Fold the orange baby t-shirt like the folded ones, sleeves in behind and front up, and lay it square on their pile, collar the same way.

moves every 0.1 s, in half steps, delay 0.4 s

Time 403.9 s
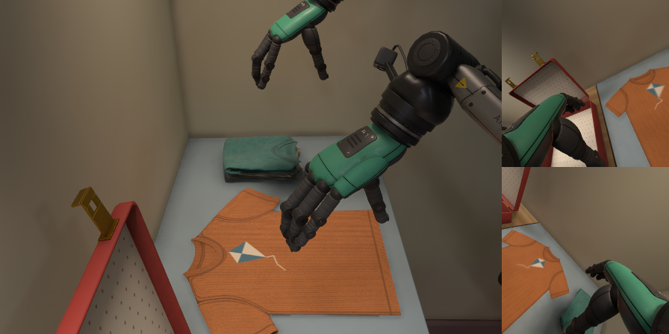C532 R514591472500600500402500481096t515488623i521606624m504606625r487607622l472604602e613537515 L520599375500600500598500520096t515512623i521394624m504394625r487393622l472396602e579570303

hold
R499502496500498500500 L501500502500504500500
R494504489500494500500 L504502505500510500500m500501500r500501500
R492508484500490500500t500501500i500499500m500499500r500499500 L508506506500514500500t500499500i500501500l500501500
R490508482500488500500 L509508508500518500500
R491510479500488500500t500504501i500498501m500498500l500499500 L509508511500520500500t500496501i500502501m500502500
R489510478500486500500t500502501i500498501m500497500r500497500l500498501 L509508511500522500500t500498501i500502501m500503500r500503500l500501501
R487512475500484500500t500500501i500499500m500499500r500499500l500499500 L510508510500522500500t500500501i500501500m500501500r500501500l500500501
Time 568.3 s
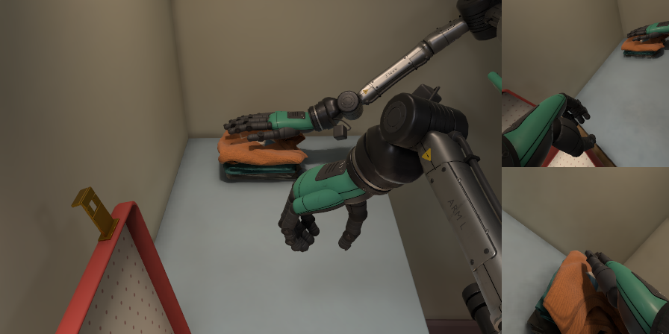C532 R500652504449586503414449505030t555604574i527643597m504653602r483645598l460623585e614575511 L518607377504600508588500452029t515475624i521431625m504431625r487431622l473429609e554581281

R500518500
R500514500
hold
R502504499
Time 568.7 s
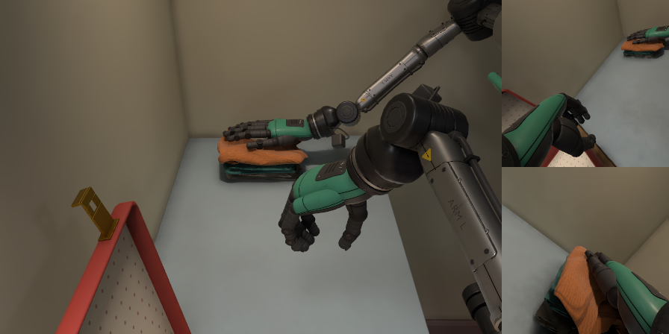C532 R499656504449586503414448505030t555604574i527643597m504653602r483645598l460623585e610575511 L518607377504600508588500452029t515475624i521431625m504431625r487431622l473429609e554581281

hold
R503502500
R504500499
R504500499t501499500
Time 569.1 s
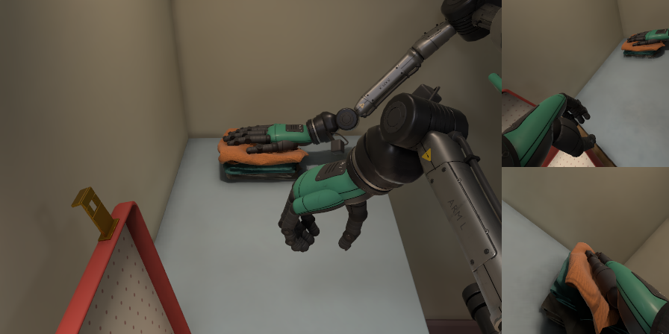C532 R499659504449586503414448505029t555604574i527643597m504653602r483645598l460623585e607575511 L518607377504600508588500452029t515475624i521431625m504431625r487431622l473429609e554581281

R507502499
R507502499
R507500499
R507500499t501500501
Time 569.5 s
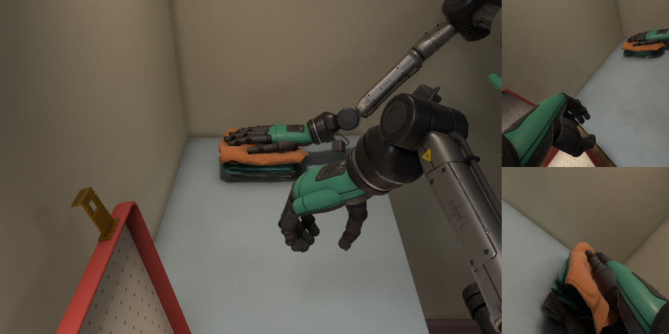C532 R500659504449586503414449505029t555604574i527643597m504653602r483645598l460623585e608576511 L518607377504600508588500452029t515475624i521431625m504431625r487431622l473429609e554581281

R508500501e501496502
R506500501e501496502
R506500501e501498502
R506502501e503500503
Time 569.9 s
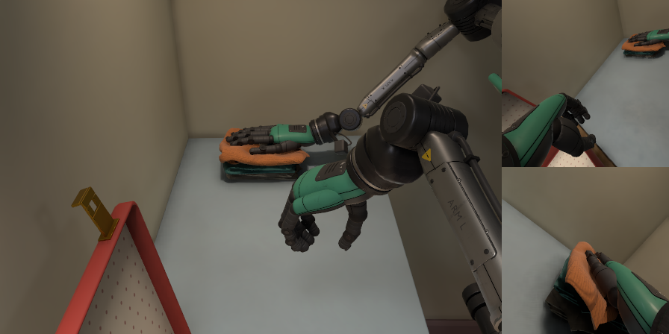C532 R501660504449586503414449505030t555604574i527643597m504653602r483645598l460623585e609576511 L518607377504600508588500452029t515475624i521431625m504431625r487431622l473429609e554581281

Re501498502
R502500499
hold
hold
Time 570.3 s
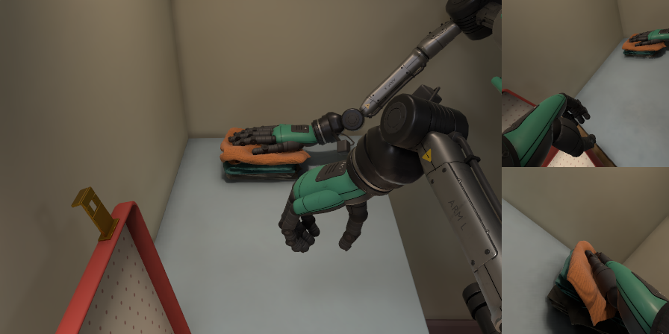C532 R503660504449586503414449505030t556604574i527643597m504653602r483645598l460623585e610575511 L518607377505600508588500452029t515475624i521431625m504431625r487431622l473429609e554581281

hold
R497500500t499500500
R496498501
R494498499
R494498499
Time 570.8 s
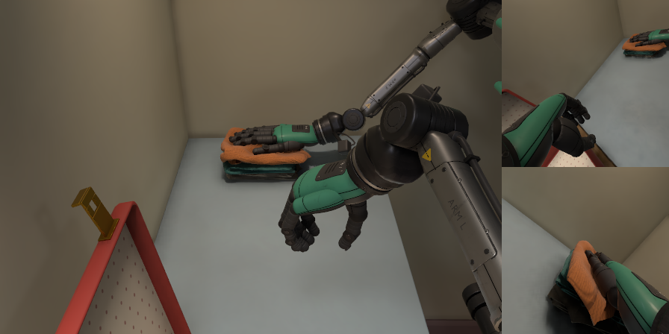C532 R503660504449586503414449505030t556604574i527643597m504653602r483645598l460623585e610575512 L518607377504600508588500452029t515475624i521431625m504431625r487431622l473429609e554581281

R493500501
R491500502
R491500502
R491500502
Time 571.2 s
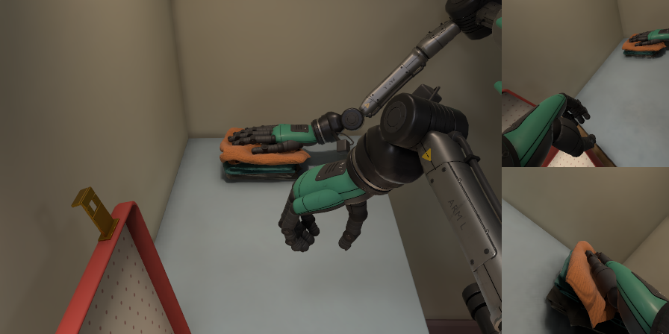C532 R502659504449586503414449505030t555604574i527643597m504653602r483645598l460623585e610575512 L518607377504600508588500452029t515475624i521431625m504431625r487431622l473429609e554581281

R490500500t500500501
R490500500
R489500499
R487500500
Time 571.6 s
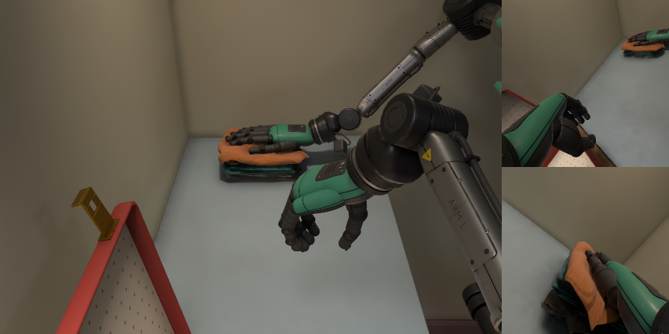C532 R500659504449586503414448505030t555604574i527643597m504653602r483645598l460623585e608575511 L518607377504600508588500452029t515475624i521431625m504431625r487431622l473429609e554581281

R487500500t501500500
R488500502
R490500500
R490500500t497501500
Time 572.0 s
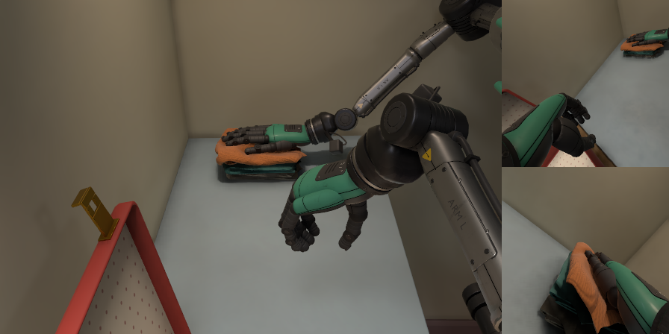C532 R498659504449586503414448505030t556604575i527643597m504653602r483645598l460623585e606575511 L518607377504600508588500452029t515475624i521431625m504431625r487431622l473429609e554581281

R496498501
R498494501
R500486500t501500500
R500480500t501500500
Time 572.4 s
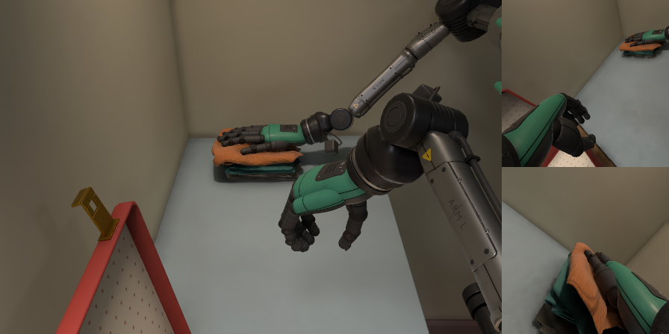C532 R496659504449586503414448505030t557603575i527643597m504653602r483645598l460623585e604576511 L518607377504600508588500452029t515475624i521431625m504431625r487431622l473429609e554581281

R500476500
R500474500
R501474502
R503474500499500498500t501500500
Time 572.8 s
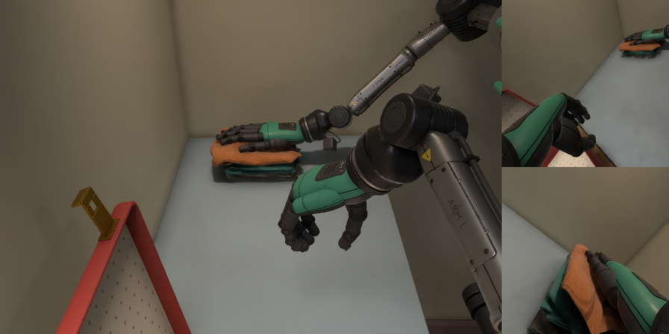C532 R495657505449586503414449505030t556604575i527643597m504653602r483645598l460623585e605575511 L518607377504600508588500452029t515475624i521431625m504431625r487431622l473429609e554581281

R506478501499502496500
R509478498499502496500t501500500
R513480497501500494500t499500500
R516478500501500494500t499500500
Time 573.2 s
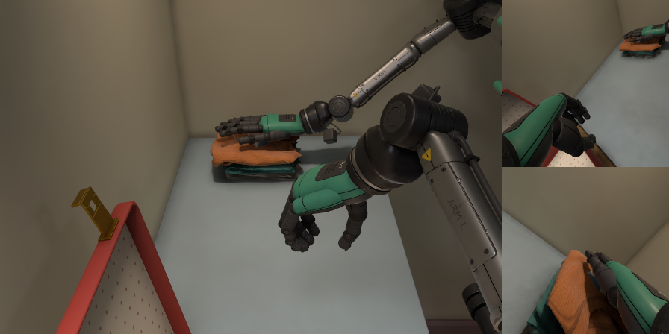C532 R495652505449586503414449505030t555604575i527643597m504653602r483645598l460623585e608574512 L518607377504600508588500452029t515475624i521431625m504431625r487431622l473429609e554581281

R518480500499500496500
R520480499499500496500
R519482498499498496500
R517482499499498496500
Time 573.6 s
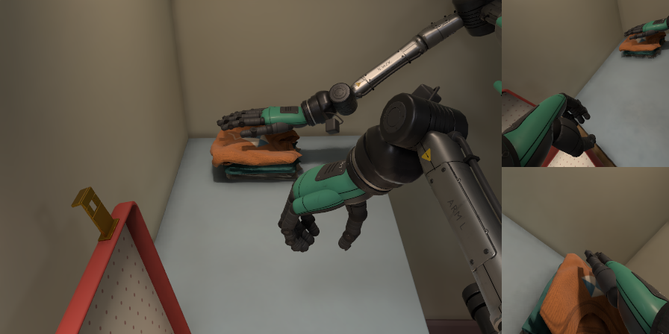C532 R498648504452588503412452505030t556604574i527643597m504653602r483645598l460623585e612573512 L518607377504600508588500452029t515475624i521431625m504431625r487431622l473429609e554581281

R516484500500500497500
R514486499500500497500
R509490498
hold
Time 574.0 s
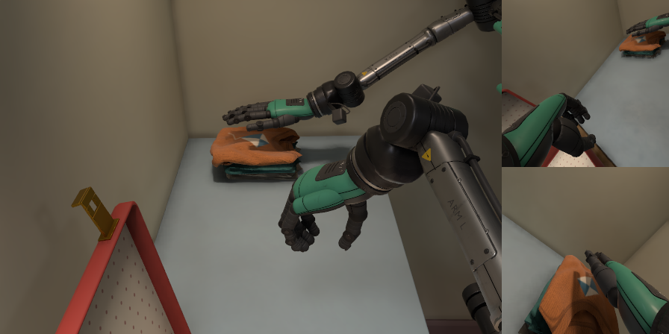C532 R502644504455589502411455505030t556604574i527643597m504653602r483645598l460623585e617571511 L518607377504600508588500452029t515475624i521431625m504431625r487431622l473429609e554581281

R500500500
hold
hold
R497494503501500494500
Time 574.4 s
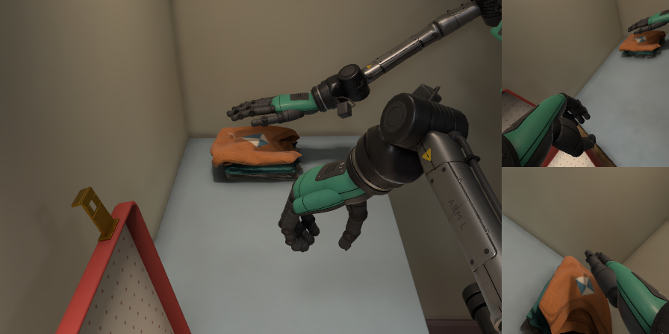C532 R504642504456590503410456505030t556604574i527643597m504653602r483645598l460623585e620569511 L518607377504600508588500452029t515475624i521431625m504431625r487431622l473429609e554581281

R493488501500500490500
R489484499500500487500
R486482499500500487500
R484478500499500486500
R483476496499500483500
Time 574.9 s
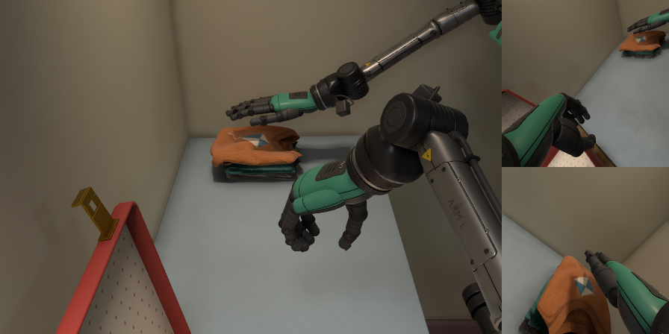C532 R504641504458591503409458505030t556604574i527643597m504653602r483645598l460623585e620568511 L518607377504600508588500452029t515475624i521431625m504431625r487431622l473429609e554581281

R479474494499500483500
R479474494500500482500
R478472495499500480500
R479470497498500478500
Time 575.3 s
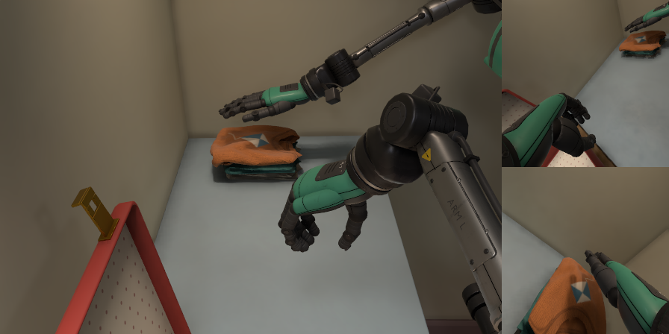C532 R501637504467594502406467506030t556604574i527643597m504653602r483645598l460623585e615562511 L518607377504600508588500452029t515475624i521431625m504431625r487431622l473429609e554581281

R479470497496500480500
R479470497498500481500
R480472498500500482500
R480472501500500482500
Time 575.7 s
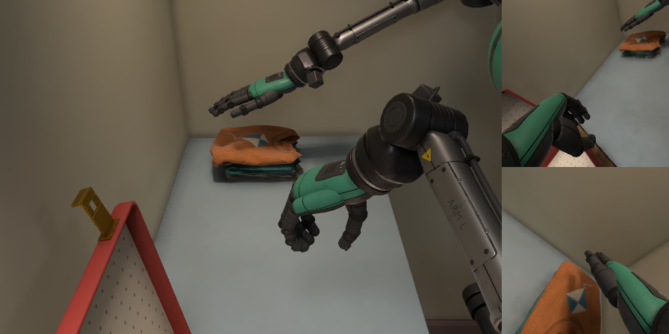C532 R497632503481598502402481506030t556604574i527643597m504653602r483645598l460623585e609558511 L518607377504600508588500452029t515475624i521431625m504431625r487431622l473429609e554581281

R480474501499500483500
R482476500499500483500
R484478500500500484500
R486482496500500484500
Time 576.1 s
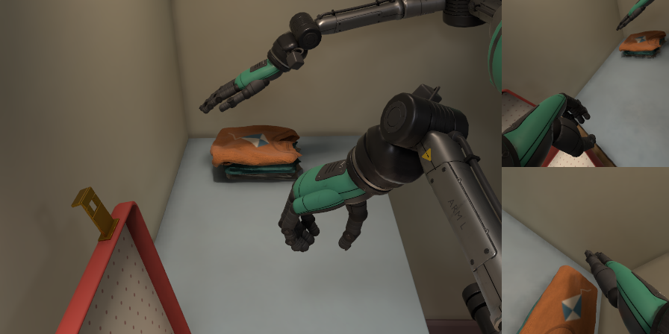C532 R493626503495600500400495506030t556604574i527643597m504653602r483645598l460623585e604569511 L518607377504600508588500452029t515475624i521431625m504431625r487431622l473429609e554581281

R487484497500500487500
R490486498500500490500
R494492499501500494500
R499496498
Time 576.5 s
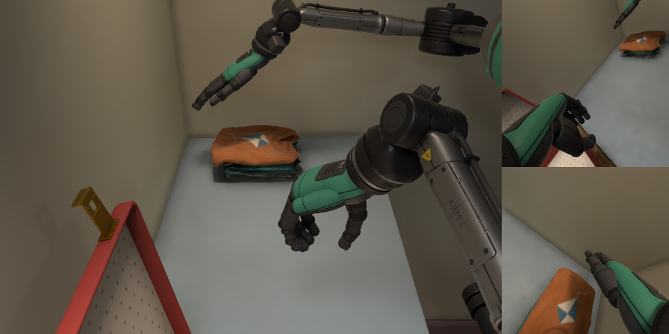C532 R490622503508600499400508506030t556604574i527643597m504653602r483645598l460623585e595585509 L518607377504600508588500452029t515475624i521431625m504431625r487431622l473429609e554581281

hold
hold
Rl500501499
Rt510493504i499496506m500498502
